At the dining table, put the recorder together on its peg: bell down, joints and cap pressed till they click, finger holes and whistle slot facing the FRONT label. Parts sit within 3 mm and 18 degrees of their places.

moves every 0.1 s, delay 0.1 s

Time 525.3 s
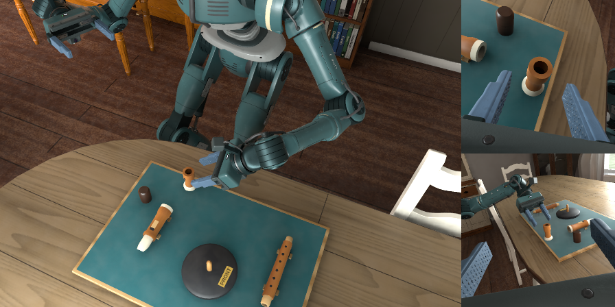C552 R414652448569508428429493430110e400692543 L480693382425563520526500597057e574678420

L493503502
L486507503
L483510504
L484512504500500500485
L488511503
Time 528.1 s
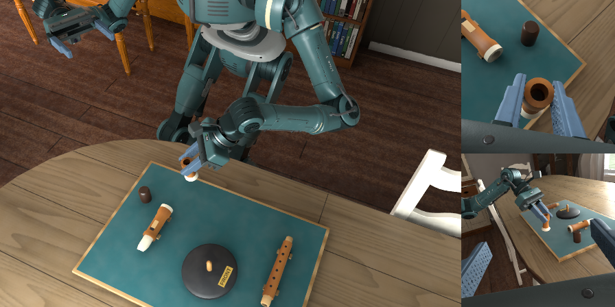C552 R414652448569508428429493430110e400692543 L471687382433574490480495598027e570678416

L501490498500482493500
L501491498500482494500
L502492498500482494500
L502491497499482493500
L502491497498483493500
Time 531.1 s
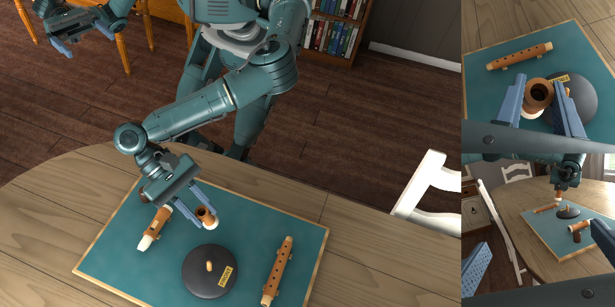C552 R414652448569508428429493430110e400692543 L488674337565558451427529437027e519622392

L507513474490488510500e488516502
L505513480491490512500
L503512486491491512500
L501513493494494508500
L500514498498498504500
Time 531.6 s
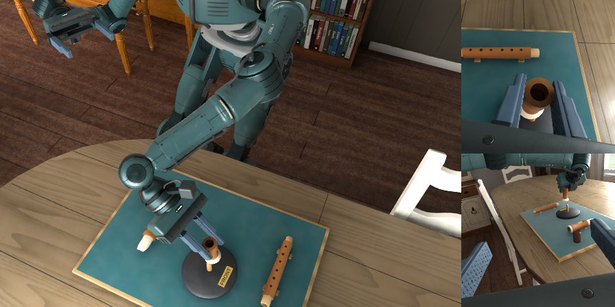C552 R414652448569508428429493430110e400692543 L491680324564563456441503419027e514628393

L500508500
hold
hold
hold
L497502501
L495504502501500501500
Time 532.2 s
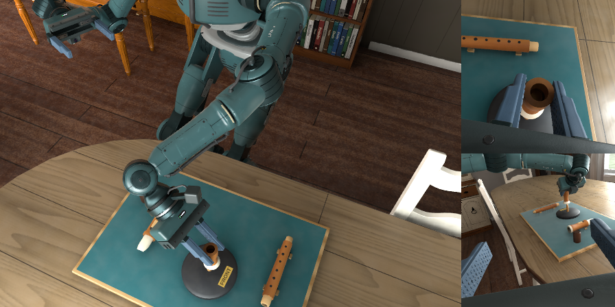C552 R414652448569508428429493430110e400692543 L491684324563564456442500418027e514630393

L496507502
L499510501
L500514500
L500517500
L500517500
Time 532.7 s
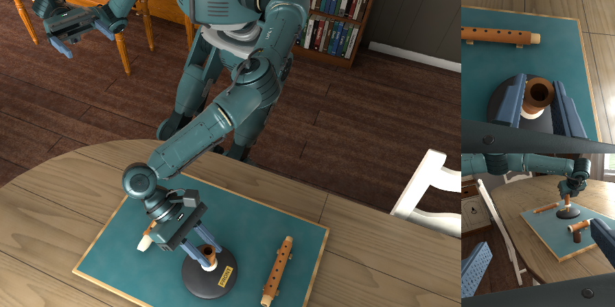C552 R414652448569508428429493430110e400692543 L490688324562565456442500418027e513633394

L499515500
L500511500
L500507500
hold
hold
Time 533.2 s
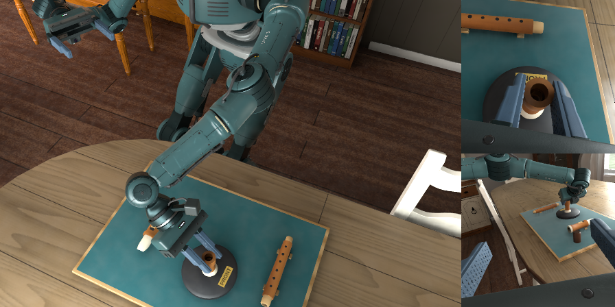C552 R414652448569508428429493430110e400692543 L490695324562565456442500418027e511637395

L500501500
hold
L500501500500500500524
hold
hold
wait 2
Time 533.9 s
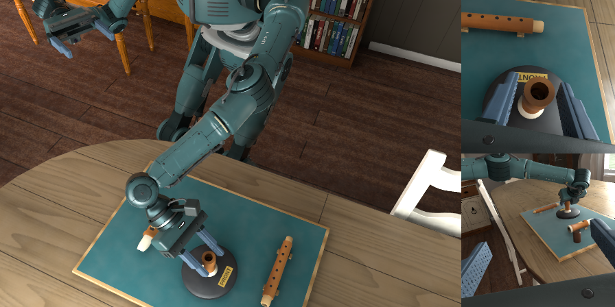C552 R414652448569508428429493430110e400692543 L489696324562565456442500418048e510638395

hold
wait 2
L493493504500500500506
L486486509
L483483511502504501500
L485485509504508502494
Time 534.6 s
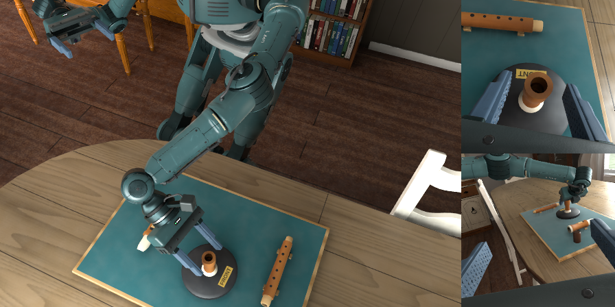C552 R414652448569508428429493430110e400692543 L487693326562565456442500418057e510636395

L492489507506511502500
L497491505507514502500
L504493503507516502500
L509495502508516503500
L514497501508516503500
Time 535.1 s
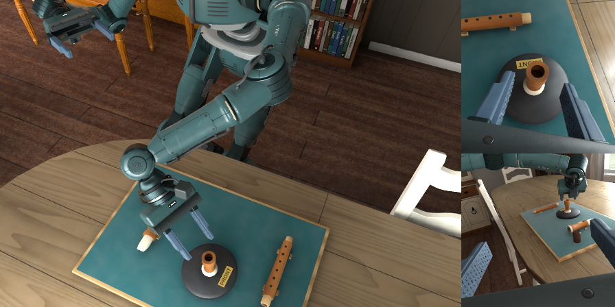C552 R414652448569508428429493430110e400692543 L483686330549572451425506434051e521627391

L517497500508516503500
L521499499508516502500
L523500499507515502500
L526502499507516502500
L528502498508516503500
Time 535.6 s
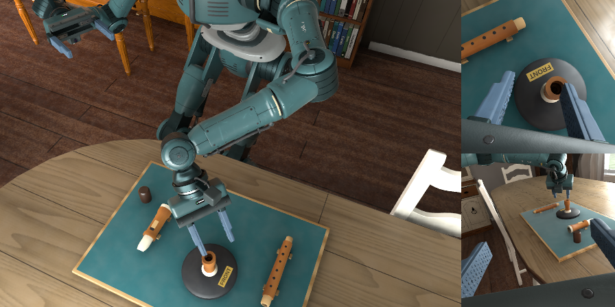C552 R414652448569508428429493430110e400692543 L493685330531581449409510461051e543623390

L529504497508516503500
L529505496507516502500
L529507497507516502500
L528508496508516502500
L526509496508516502500
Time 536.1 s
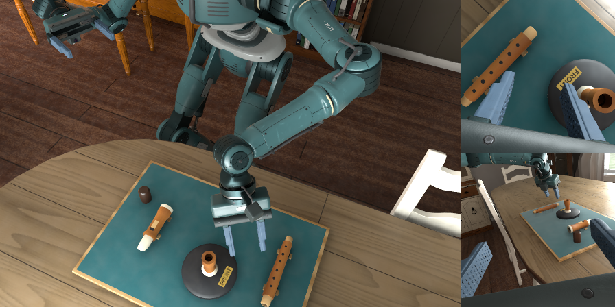C552 R414652448569508428429493430110e400692543 L509687328512588455401509492051e564624394

L525509496507516502500
L523511496507516502500
L519512497508516502500
L514511497507517502500
L510511498507516502500
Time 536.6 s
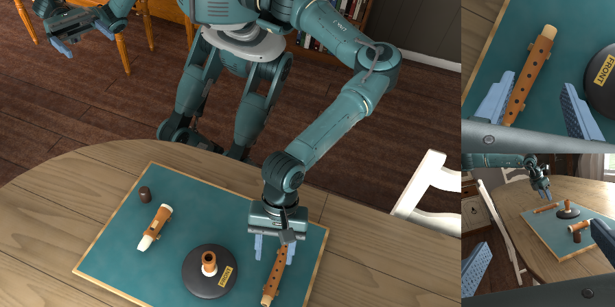C552 R414652448569508428429493430110e400692543 L521693325496594467403504523051e574627398

L505511498506513502500
L501510498504509501500
L499505499
L499502500500501500500
hold
